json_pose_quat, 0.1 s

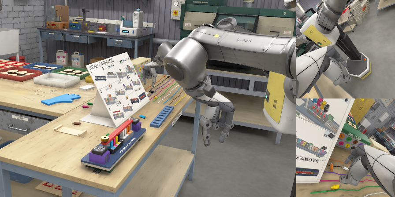R 648 -575 88, -1 1 -100, 79 -61 -1, 27, tips 14 21 134, 16 81 135, 7 47 80, -11 44 71. L 363 384 219, 0 0 -100, 79 61 0, 17, tips 15 -27 134, 16 -74 135, 7 -47 80, -11 -43 71. Base. Camera 460 1105 551, 11 -94 -31, -99 -13 5
{"right": {"position": [0.648, -0.575, 0.088], "rotation": [0.005, -0.897, -0.442, 0.004], "gripper": 0.027, "thumb": [0.014, 0.021, 0.134], "index": [0.016, 0.081, 0.135], "middle": [0.007, 0.047, 0.080], "ring": [-0.011, 0.044, 0.071]}, "left": {"position": [0.363, 0.384, 0.219], "rotation": [0.001, 0.443, 0.897, 0.000], "gripper": 0.017, "thumb": [0.015, -0.027, 0.134], "index": [0.016, -0.074, 0.135], "middle": [0.007, -0.047, 0.080], "ring": [-0.011, -0.043, 0.071]}, "base": [0.000, 0.000, 0.000]}

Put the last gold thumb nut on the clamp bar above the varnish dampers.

{"right": {"position": [0.680, -0.631, 0.076], "rotation": [0.000, -0.898, -0.441, 0.002], "ring": [-0.011, 0.044, 0.070]}, "left": {"thumb": [0.015, -0.028, 0.134], "index": [0.016, -0.073, 0.135], "middle": [0.006, -0.047, 0.080]}}
